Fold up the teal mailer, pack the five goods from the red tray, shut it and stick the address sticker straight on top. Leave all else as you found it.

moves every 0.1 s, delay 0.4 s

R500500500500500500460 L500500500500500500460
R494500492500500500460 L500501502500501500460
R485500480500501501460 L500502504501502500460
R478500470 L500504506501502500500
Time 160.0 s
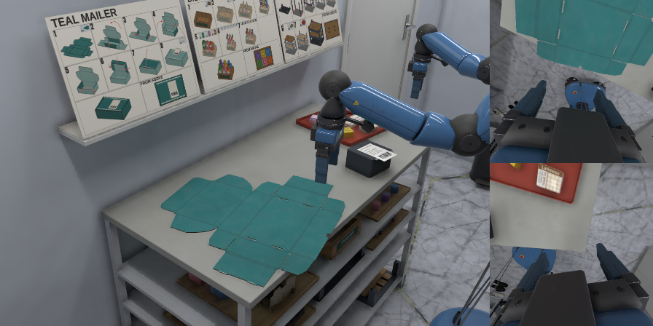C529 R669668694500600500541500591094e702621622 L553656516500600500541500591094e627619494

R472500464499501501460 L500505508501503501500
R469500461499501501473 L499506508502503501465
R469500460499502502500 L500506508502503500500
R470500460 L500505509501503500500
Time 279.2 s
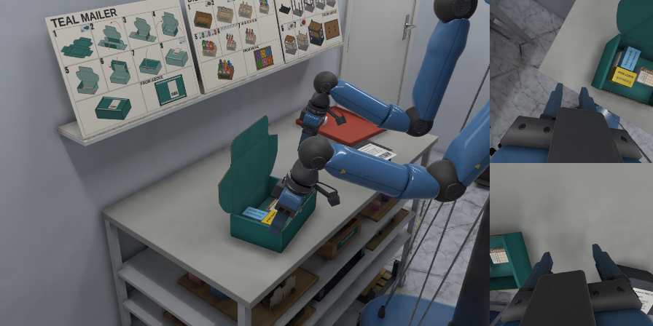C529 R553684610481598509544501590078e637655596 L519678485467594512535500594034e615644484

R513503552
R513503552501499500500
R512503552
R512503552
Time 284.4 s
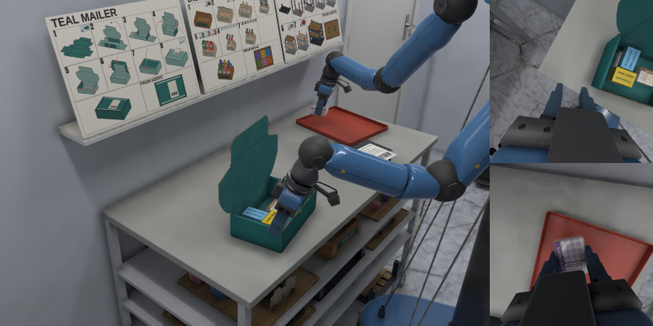C529 R580697722481598508538500593051e625637645 L519678485467594512535500594034e615644484

R487499447
R487499447
R487499447499501500500
R487499447
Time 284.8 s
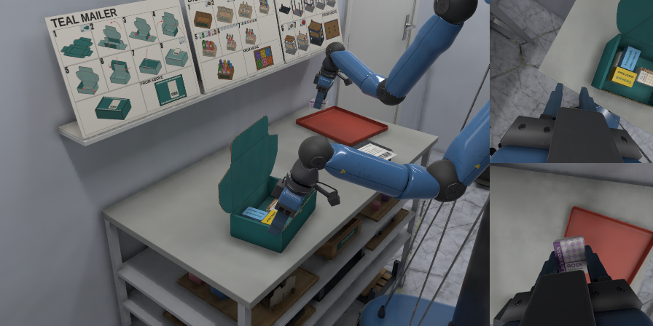C529 R576686705481598509539499592051e626644634 L519678485467594512535500594034e615644484

R487499447499501500500
R487499447
R487499447500501500500
R487498448
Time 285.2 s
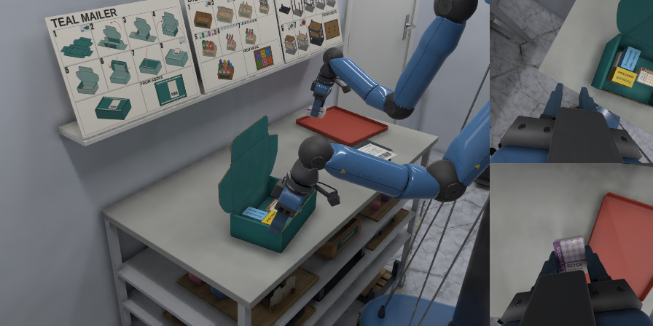C529 R570686682481598509540499591051e629651619 L519678485467594512535500594034e615644484

R488498448
R487499447499501501500
R487499448
R487498448
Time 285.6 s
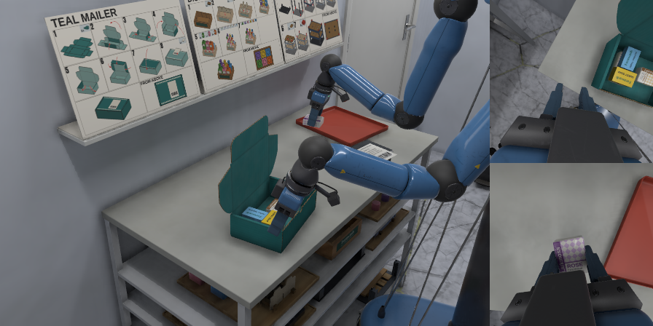C529 R564685659482598510542499591051e633654607 L519678485467594512535500594034e615644484

R487498447499501500500
R487499448
R487499448
R487498448499501500500
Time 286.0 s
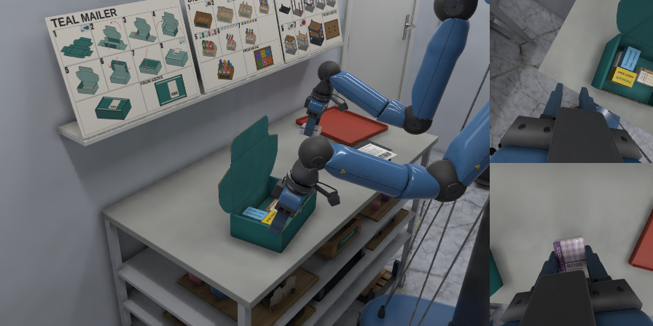C529 R558684635481598510543499590051e638655600 L519678485467594512535500594034e615644484

R487498448
R486498448
R486498447499501500500
R486498447
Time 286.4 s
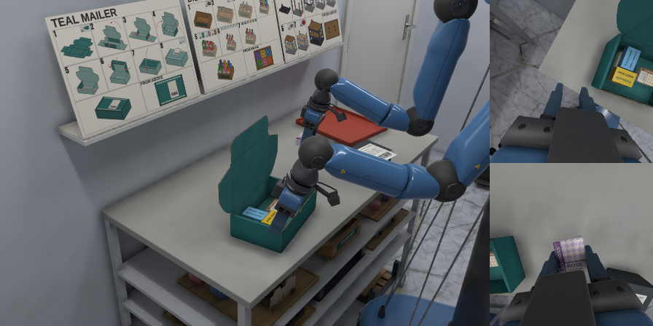C529 R553683612482598510544499590051e638655597 L519678485467594512535500594034e615644484

R483499449499501500500
R479500451
R474500452500501500500
R471502454
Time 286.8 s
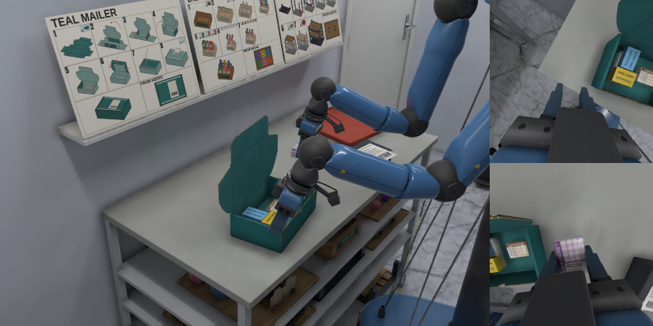C529 R547682589482598510546499589051e632654594 L519678485467594512535500594034e615644484

R470507457499501501500
R472515462499502501500
R480530475
R489543489
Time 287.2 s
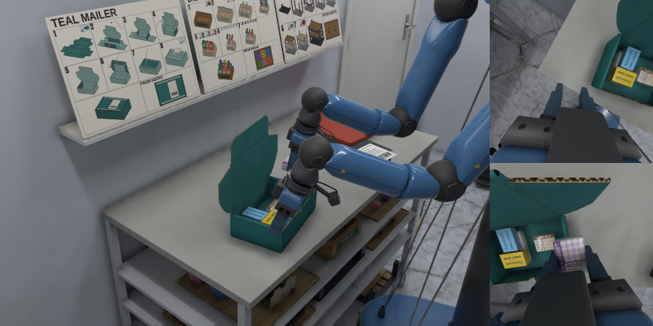C529 R537682567482598511547499588051e621651587 L519678485467594512535500594034e615644484

R495540498
R498530502
R499519502
R500511501500500500515
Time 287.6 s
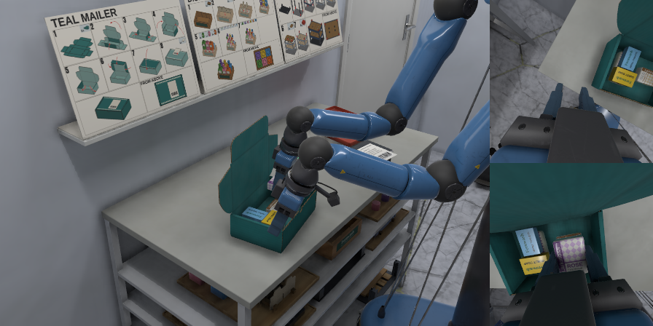C529 R527693553482598511549499587051e610646579 L519678485467594512535500594034e615644484

R500505500500500500513
hold
hold
hold
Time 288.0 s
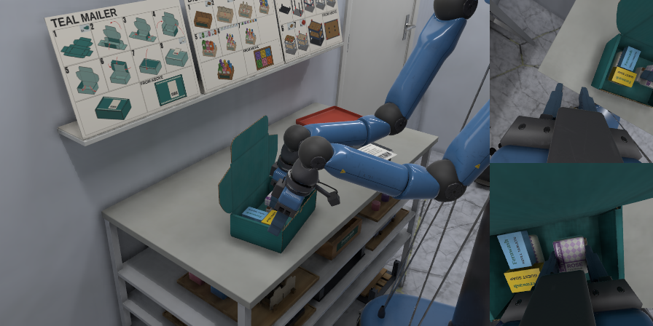C529 R526705553482598511549500587051e610646579 L519678485467594512535500594034e615644484

hold
hold
hold
R500499500
